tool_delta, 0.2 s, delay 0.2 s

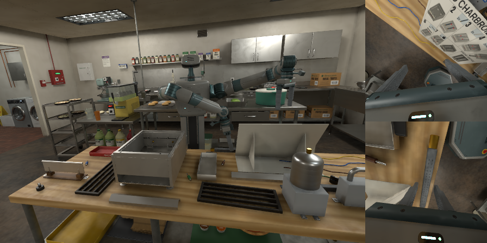R 303 516 1119, 24 97 -5, 19 0 98, 54. L 612 241 1083, 0 100 0, -83 0 -56, 128. Base. Camera 553, -2 27 96, 100 6 0

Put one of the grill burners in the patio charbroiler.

R504501516500500500500 L500500500
